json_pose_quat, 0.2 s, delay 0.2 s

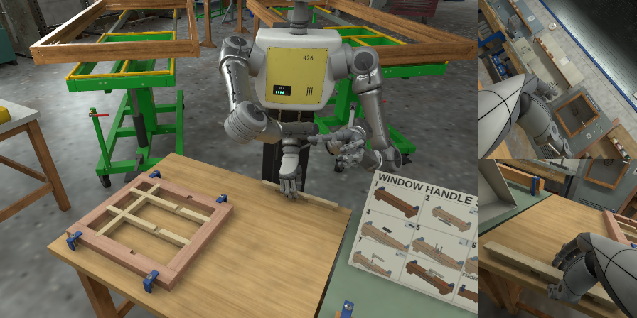R 336 40 23, 11 29 -95, 93 -36 0, 36, tips 14 25 134, 25 77 135, 7 77 135, -11 77 131. L 606 74 403, 50 -85 16, -84 -52 -14, 104, tips 9 10 133, 25 -112 135, 6 -113 135, -11 -113 131. Base. Camera 1316 -57 821, -82 -11 -56, -13 99 0
{"right": {"position": [0.336, 0.040, 0.023], "rotation": [0.091, -0.815, -0.557, -0.131], "gripper": 0.036, "thumb": [0.014, 0.025, 0.134], "index": [0.025, 0.077, 0.135], "middle": [0.007, 0.077, 0.135], "ring": [-0.011, 0.077, 0.131]}, "left": {"position": [0.606, 0.074, 0.403], "rotation": [0.330, 0.539, -0.360, 0.686], "gripper": 0.104, "thumb": [0.009, 0.010, 0.133], "index": [0.025, -0.112, 0.135], "middle": [0.006, -0.113, 0.135], "ring": [-0.011, -0.113, 0.131]}, "base": [0.000, 0.000, 0.000]}

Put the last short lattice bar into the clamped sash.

{"right": {"position": [0.336, 0.040, 0.020], "rotation": [0.088, -0.815, -0.557, -0.129], "middle": [0.006, 0.077, 0.135], "ring": [-0.011, 0.077, 0.132]}}
